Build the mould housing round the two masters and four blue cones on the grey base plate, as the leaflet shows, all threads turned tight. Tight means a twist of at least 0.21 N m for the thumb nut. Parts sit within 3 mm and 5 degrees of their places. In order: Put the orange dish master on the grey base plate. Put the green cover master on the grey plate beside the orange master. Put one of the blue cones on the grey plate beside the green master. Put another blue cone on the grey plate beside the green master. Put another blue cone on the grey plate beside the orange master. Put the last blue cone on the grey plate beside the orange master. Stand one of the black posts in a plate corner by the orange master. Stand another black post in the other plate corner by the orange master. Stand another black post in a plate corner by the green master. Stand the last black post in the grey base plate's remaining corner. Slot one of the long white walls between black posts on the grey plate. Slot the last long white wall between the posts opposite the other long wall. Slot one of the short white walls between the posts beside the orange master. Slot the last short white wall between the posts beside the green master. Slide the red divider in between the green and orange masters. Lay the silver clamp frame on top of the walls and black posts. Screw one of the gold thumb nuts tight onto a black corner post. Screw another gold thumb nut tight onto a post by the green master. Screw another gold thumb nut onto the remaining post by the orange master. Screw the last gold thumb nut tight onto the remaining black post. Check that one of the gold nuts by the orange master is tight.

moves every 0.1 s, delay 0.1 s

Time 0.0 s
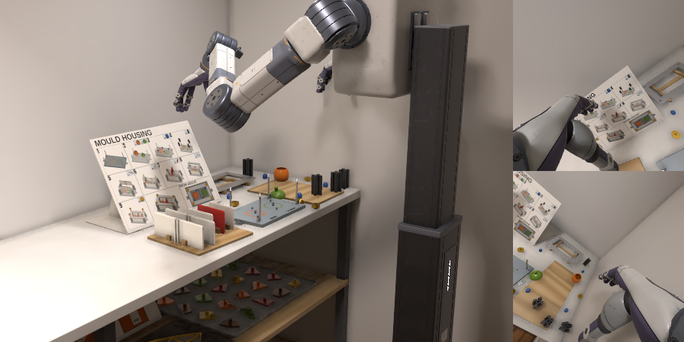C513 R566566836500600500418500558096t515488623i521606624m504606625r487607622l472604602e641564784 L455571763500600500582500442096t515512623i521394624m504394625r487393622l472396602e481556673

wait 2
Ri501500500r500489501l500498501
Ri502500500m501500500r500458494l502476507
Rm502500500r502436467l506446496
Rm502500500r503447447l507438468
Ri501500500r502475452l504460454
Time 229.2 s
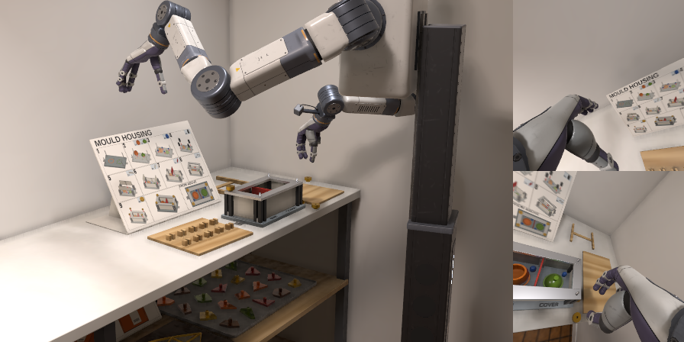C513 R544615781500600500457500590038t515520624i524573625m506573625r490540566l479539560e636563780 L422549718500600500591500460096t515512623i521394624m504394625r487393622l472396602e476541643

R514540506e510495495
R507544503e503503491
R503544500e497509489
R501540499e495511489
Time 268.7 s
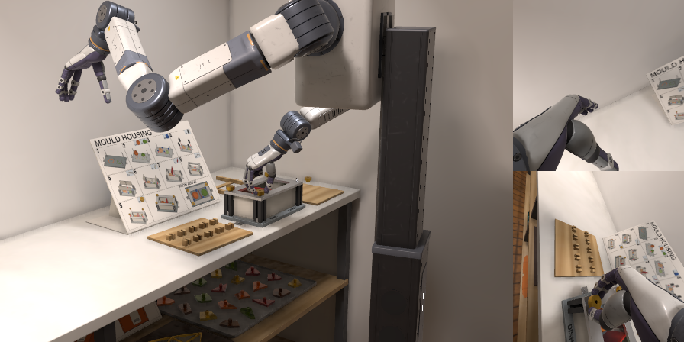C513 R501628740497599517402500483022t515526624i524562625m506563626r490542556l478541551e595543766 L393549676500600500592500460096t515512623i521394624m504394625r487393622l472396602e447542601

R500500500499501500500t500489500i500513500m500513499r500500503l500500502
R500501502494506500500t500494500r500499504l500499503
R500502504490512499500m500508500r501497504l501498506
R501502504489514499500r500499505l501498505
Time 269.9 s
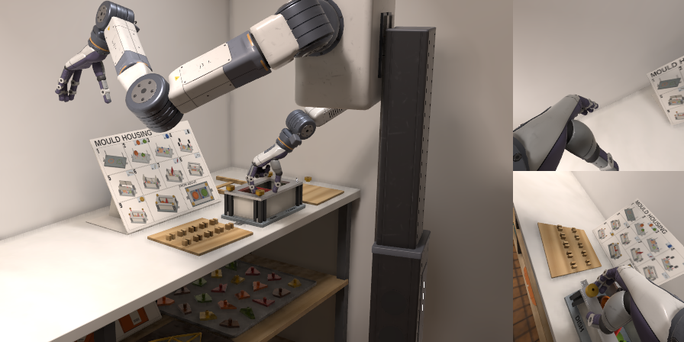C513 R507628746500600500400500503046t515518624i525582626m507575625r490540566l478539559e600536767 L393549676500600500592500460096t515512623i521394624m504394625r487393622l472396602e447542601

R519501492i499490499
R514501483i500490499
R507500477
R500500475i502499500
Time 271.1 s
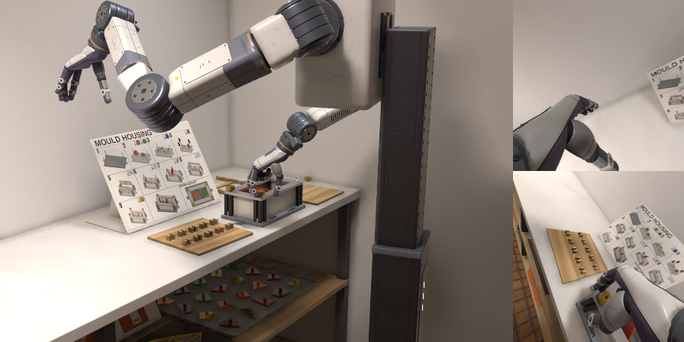C513 R505628738500600500400500503045t515518624i524575626m507581627r490540566l478539559e599543764 L393549676500600500592500460096t515512623i521394624m504394625r487393622l472396602e447542601

R504500522m499497499
R510501518m500495499
R516501513i499494499m500495499
R520501503i499492499
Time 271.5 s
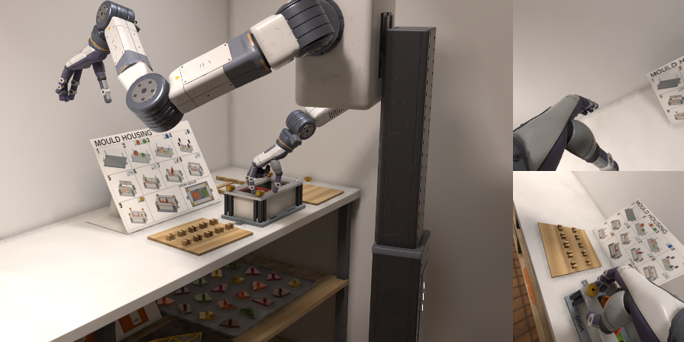C513 R507628746500600500400500503047t515518624i524582626m506577626r490540566l478539559e600536767 L393549676500600500592500460096t515512623i521394624m504394625r487393622l472396602e447541601

R520501492i499490499
R514501482i500490499
R507500476
R500500475
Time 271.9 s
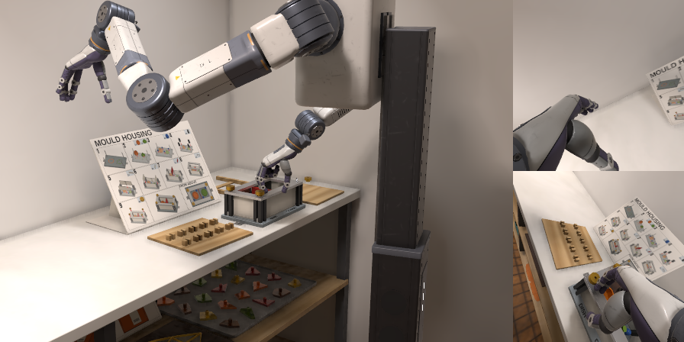C513 R514629743500600500400500504040t515518624i522570624m507575626r490540566l478539559e604537764 L393549677500600500591500460096t515512623i521394624m504394625r487393622l472396602e447542601

R495500477i501503501
R489501479i501504501m501506501
R483501486i500504501m502510502
R480502497m501512503
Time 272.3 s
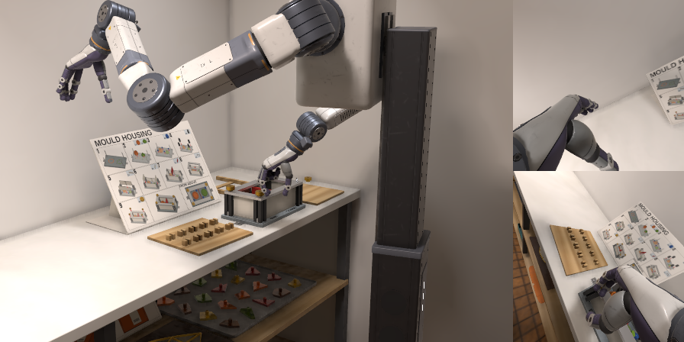C513 R512628735500600501400500503037t515518624i524573625m506568623r490540566l478539559e604543761 L393549676500600500592500460096t515512623i521394624m504394625r487393622l472396602e447542601

R481502508m501512503
R487501517i500501500m500509502
R494500523m499505501
R500500523m499500500
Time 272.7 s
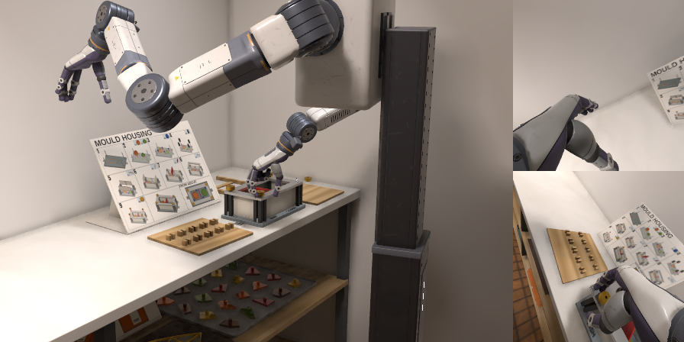C513 R505629738500600500400500503045t515518624i523575626m507581626r490540566l478539559e599543763 L393549676500600500592500460096t515512623i521394624m504394625r487393622l472396602e447542601

R504500521m499498500
R510500517m500495499
R516501512i499494499m500495499
R519501502i499492499m500496499
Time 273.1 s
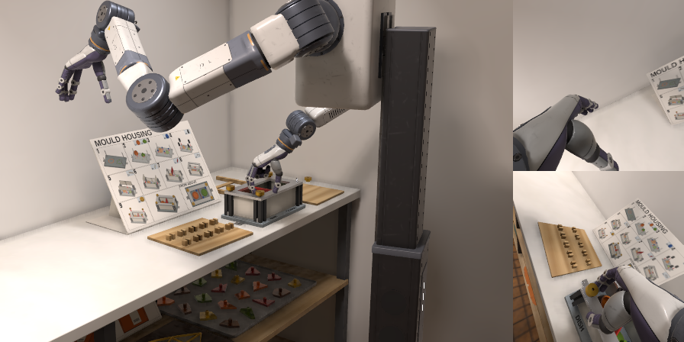C513 R507628746500600500400500503047t515518624i524582626m506578626r490540566l478539559e600537767 L393549676500600500592500460096t515512623i521394624m504394625r487393622l472396602e447541601

R519501492i500490499
R514500482i500490499
R508500475e506506493
R500500474i502499500e503511493
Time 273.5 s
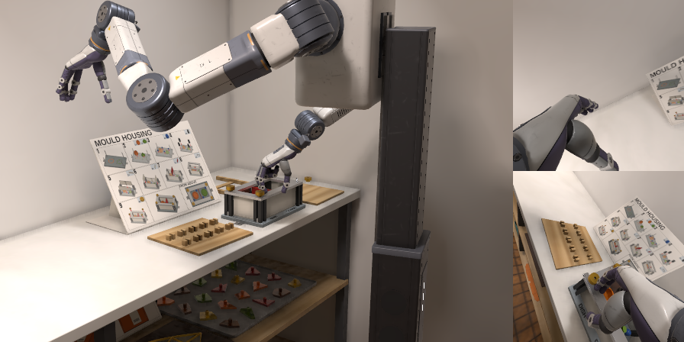C513 R514629743500600500400500503040t515518624i523570625m506576625r490540566l478539559e604537764 L393549677500600500591500460096t515512623i521394624m504394625r487393622l472396602e447541601

R495501478i501503500e501514492
R489502480i501504501e497517492
R484502487i500504501m502509503e491517495
R481502498i500503501m501511503e487513500
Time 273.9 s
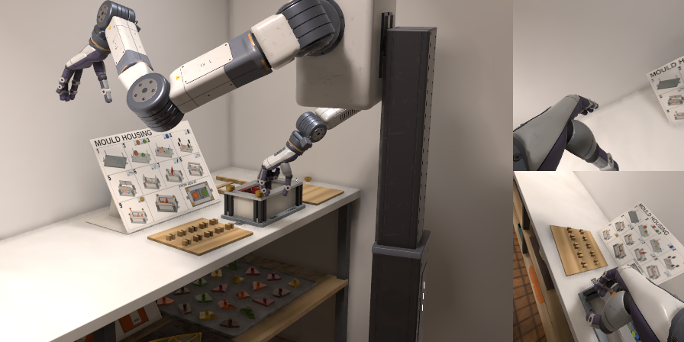C513 R511628735500600501400500503038t515518624i524573625m506568623r490540566l478539559e603543761 L393549676500600500592500460096t515512623i521394624m504394625r487393622l472396602e447541601

R481502508m501512503e486507505
R487501517m500509502e489498508
R494500523m499506501
R500500523m499501500
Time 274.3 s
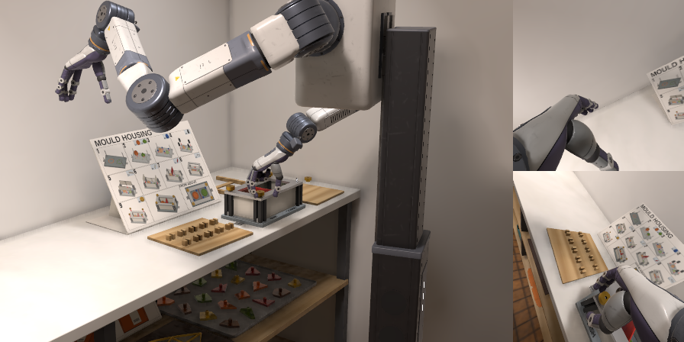C513 R505629738500600501400500503045t515518624i524575626m507581627r490540566l478539559e599543764 L393549676500600500592500460096t515512623i521394624m504394625r487393622l472396602e447541601

R504500521m499499499
R510500517i499497499m500495499
R516501511i499494499m500495499
R519501502i499492499
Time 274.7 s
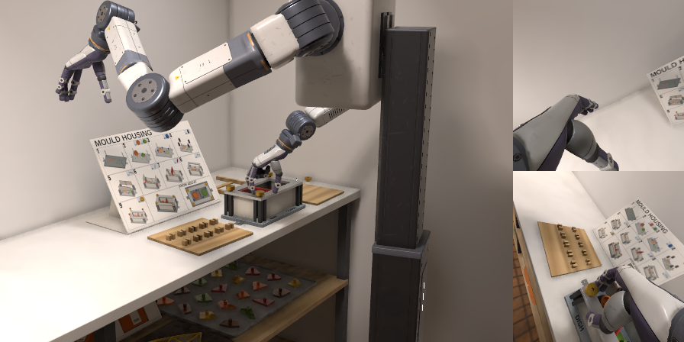C513 R507629746500600500400500503047t515518624i524582626m507579626r490540566l478539559e600537767 L393549676500600500592500460096t515512623i521394624m504394625r487393622l472396602e447541601

R520501492i499490499
R514500482i500490499m500499500
R508500475i501493499
R500500474
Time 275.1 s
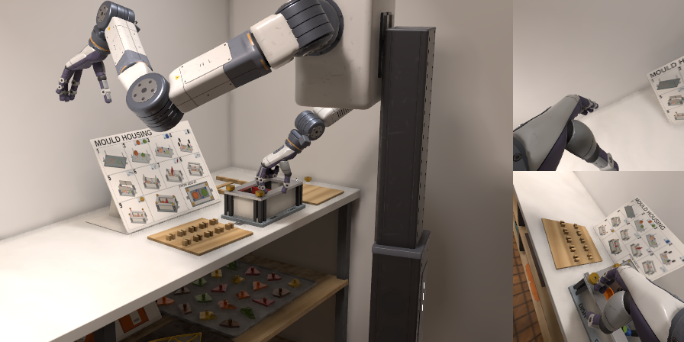C513 R514629743500600500400500503040t515518624i522570624m507576625r490540566l478539559e604537764 L393549677500600500591500460096t515512623i521394624m504394625r487393622l472396602e447541601

R496501477i501503501
R489501480i501505501
R483502487m501508502
R480502497m501510502
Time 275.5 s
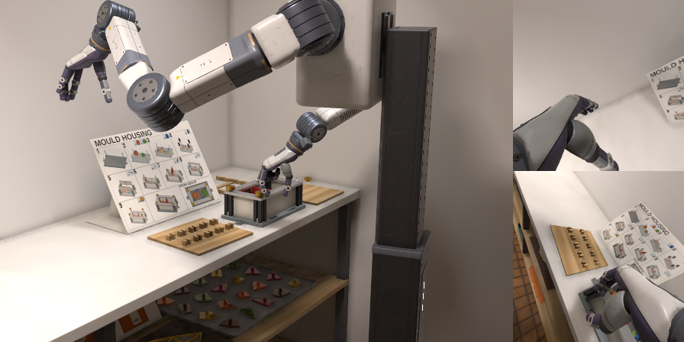C513 R512629735500600501400500503038t515518624i524574625m506568623r490540566l478539559e604543760 L393549676500600500592500460096t515512623i521394624m504394625r487393622l472396602e447541601

R481502508i500501500m501512503
R487501517m500510502
R493500523
R500500523
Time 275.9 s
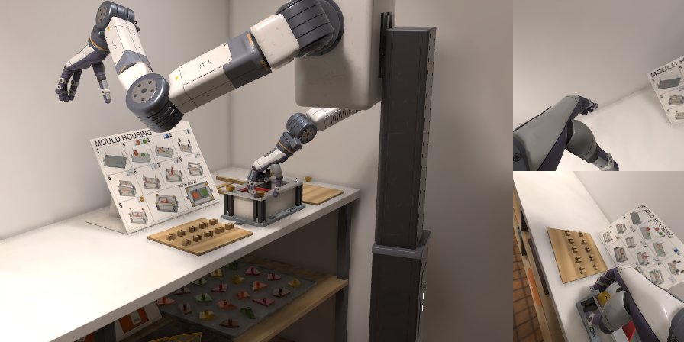C513 R505629738500600501400500503045t515518624i524575625m507581626r490540566l478539559e599543763 L393549676500600500592500460096t515512623i521394624m504394625r487393622l472396602e447541601

R504500520m499498500
R510500517500500500500m500495499
R515501512i499495500m500495499
R513501506i498492499
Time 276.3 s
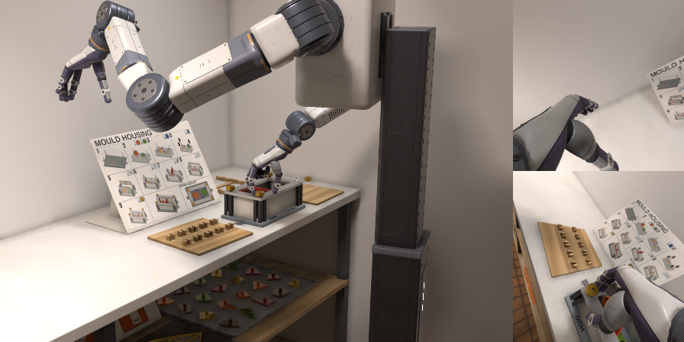C513 R507629746500600500400500503047t515518624i525582626m506578626r490540566l478539559e600537767 L393549676500600500592500460096t515512623i521394624m504394625r487393622l472396602e447541601

Ri499491499
Ri499491499
R501500498i500494500
R500499499
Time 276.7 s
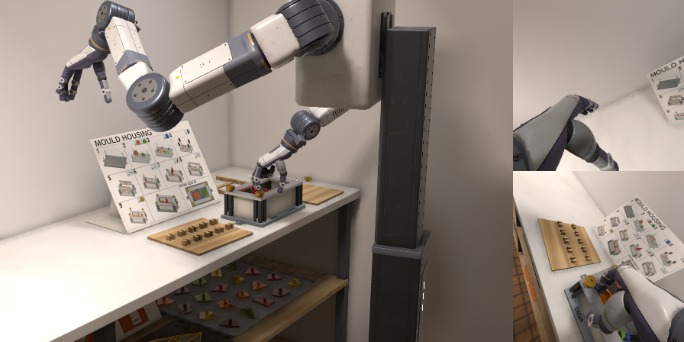C513 R510629747500600500400500503042t515518624i523573625m507576625r490540566l478539559e601536767 L393549677500600500591500460096t515512623i521394624m504394625r487393622l472396602e447541601

R499496503i501499500
R499492505500499500500t500504500i501498500m500495500
R496490501500496500500m500498500r500500499
R491491492500493500500t501508499i500497500m500496499r500500497l501500499
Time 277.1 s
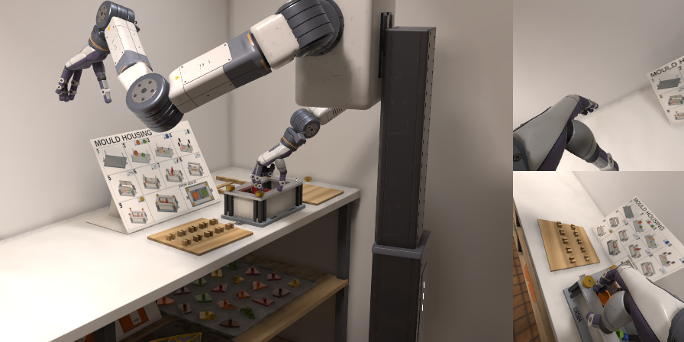C513 R509627748500600500400500502037t515519624i523570625m507574625r490540566l478539559e599533769 L393549676500600500592500460096t515512623i521394624m504394625r487393622l472396602e447541601

R487494486500491500500t500501500i500501500m500499500r500500499l501500500
R485499483500489500500t500505499i500499499m500496499
R486504485500490500500t500498501i500503501m500499501r500500502
R489507488500492500500i500502501l500500501
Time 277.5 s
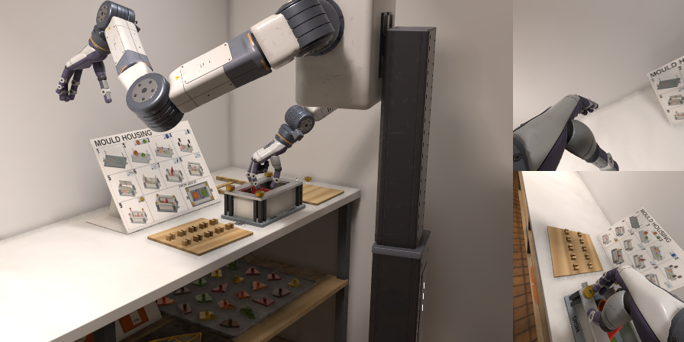C513 R504625743500600500401500488031t515524624i523569625m507571625r490540565l479539559e594535771 L393549676500600500592500460096t515512623i521394624m504394625r487393622l472396602e447541601

R495510493i500502501
R499511497
R500507500
R500502500
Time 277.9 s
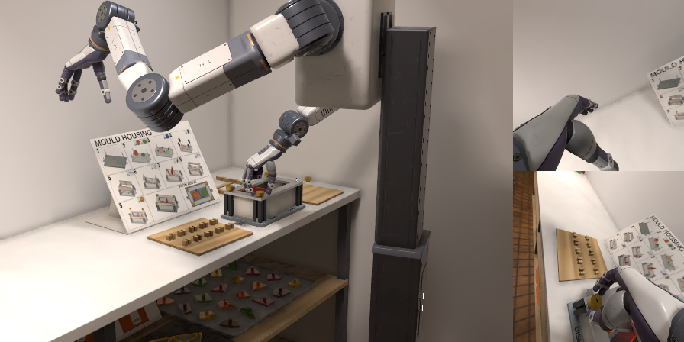C513 R502629740500600500401500483034t515522625i523571626m507571626r490540566l479539560e592539769 L393549676500600500592500460096t515512623i521394624m504394625r487393622l472396602e447541601

hold
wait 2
Rt500507500i500494500m500494500
hold
Ri500494500m500494500
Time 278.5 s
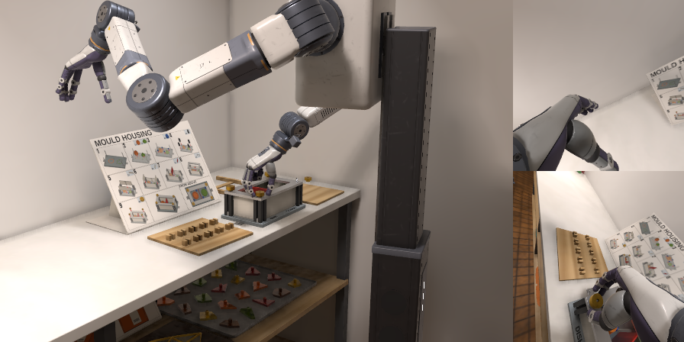C513 R502629740500600500401500483026t515526625i523567626m507567626r490540566l479539560e592539769 L393549676500600500592500460096t515512623i521394624m504394625r487393622l472396602e447541601

Rt500506500i500493500m500494500
Rt500500499i500494499m500499499
Rt500502499i500498499m500498499
Rt500509497i499497498m499495497r500500499l500500499
Rt501515496i499495498m499493497r500500497l500500497
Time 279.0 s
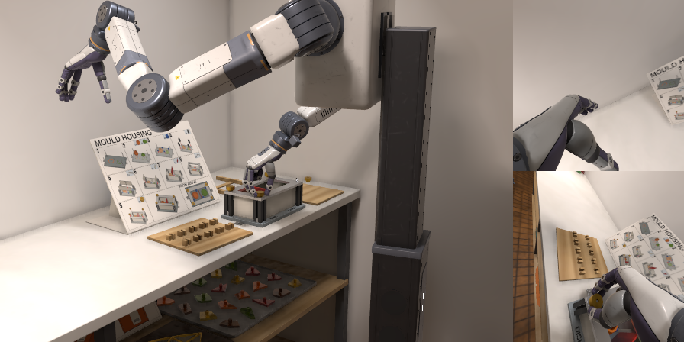C513 R502630740500600500401500483022t515527624i524564625m506565626r490540566l479539560e592539769 L393549676500600500592500460096t515512623i521394624m504394625r487393622l472396602e447541601

R500500500500501500500t501513497
R500500500500512500500m500494498r500500497l501500497
R499500500500524500500r500500497l501501498
R500500500500530500500t501513497i499494499l501501498
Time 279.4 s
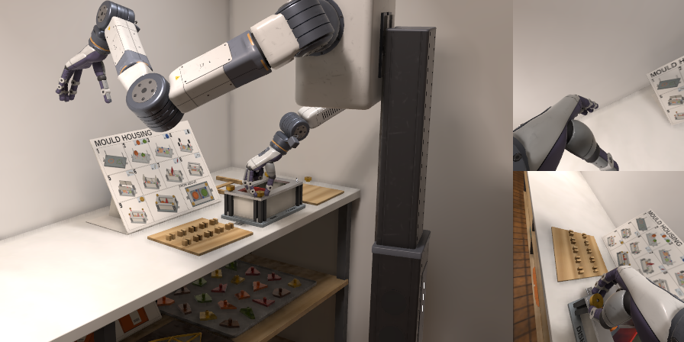C513 R502630740500600500400500499020t515528624i524563625m506565625r490540562l479540556e596544764 L393549676500600500592500460096t515512623i521394624m504394625r487393622l472396602e447541601

R500500501500532500500t502514496m500493498r500500497l500500498
R500500501500532500500t501512497r500500497l500500498
R500500501501532500500t501510497m500493498l500500498
R501500501501531500500r500501497l500501498e503534456
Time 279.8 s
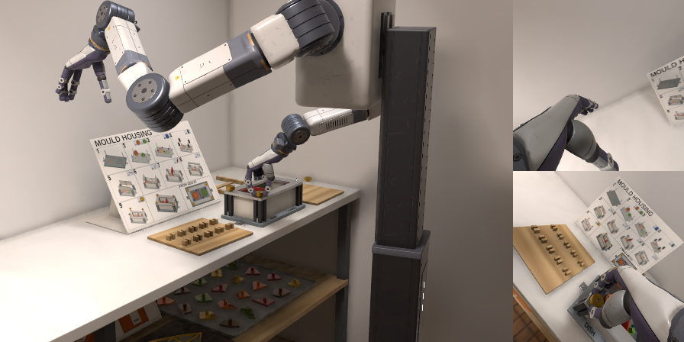C513 R502630740500600500410500543019t515530624i524563626m506565626r490540559l479540554e603560746 L393549676500600500592500460096t515512623i521394624m504394625r487393622l472396602e447541601

R501500501501531499500l500501498
R501500501500531499500t501511497i499494498
R501500501500531500500t500513497i499493498m499492497r500501499l500501499
R501500500501531500500t501514496m499491496l500501499
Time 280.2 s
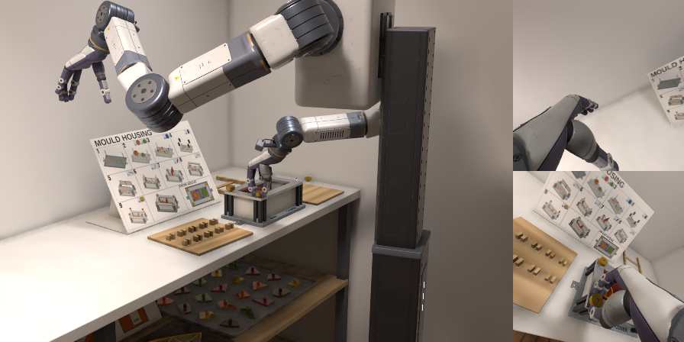C513 R502630740500600499438500578019t516530624i524563626m507565626r490541557l478541552e601572728 L393549676500600500592500460096t515512623i521394624m504394625r487393622l472396602e447542601

R501500500501531499500t501515496r499501499
R501500500500531499500i498492498r499501499e476520463
R501500500500531499500i498492497m500491497
R502500500500531499500e472515471
